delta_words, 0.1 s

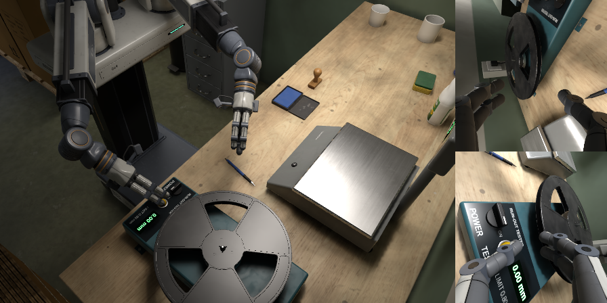R -177 785 484, 77 60 -22, 37 -69 -62, 24, tips 0 -21 145, 12 19 146, -12 20 146. L 31 725 601, -10 50 -86, 6 87 49, 75, tips 0 47 145, 12 -45 146, -12 -45 146. Camera 897, 0 78 63, 100 0 0

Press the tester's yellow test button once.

R left 1 down 13 near 2 tipnear 1 tipright 2 close 1t500500500i500500500m500500500 L right 0 open 1t500500500i500500500m500500500
